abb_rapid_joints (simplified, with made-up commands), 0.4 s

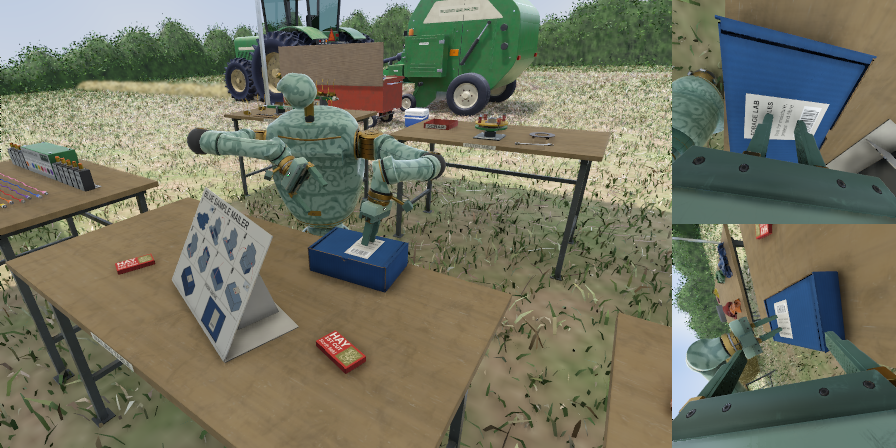R joints 121 19 -96 111 -132 47 123, 536 118 200, 43 71 -56, -17 -55 -82, 110. L joints 100 52 -73 86 -123 109 68, 613 301 103, 10 -21 -97, 93 -33 17, 31. Torso joints 173. Base. Camera 1614 448 623, -88 -22 -42, -22 97 -4
T_ROB_R: MoveAbsJ [121.4,19.1,-96.4,110.8,-131.8,46.9,123.3], v10, fine, tool0;
T_ROB_R: g_MoveTo 109.7;
T_ROB_L: MoveAbsJ [100.0,52.3,-73.1,85.6,-122.7,108.6,67.8], v10, fine, tool0;
T_ROB_L: g_MoveTo 31.1;
Set_torso [173.1];
Set_base [0.0,0.0,0.0];

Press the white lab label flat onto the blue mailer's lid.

T_ROB_R: MoveAbsJ [121.7,20.2,-95.7,114.2,-133.3,48.8,124.8], v40, fine, tool0;
T_ROB_R: g_MoveTo 110.0;
T_ROB_L: MoveAbsJ [107.1,39.0,-84.8,71.2,-131.2,118.6,63.8], v150, fine, tool0;
T_ROB_L: g_MoveTo 31.7;
Set_base [-0.2,0.1,0.0];
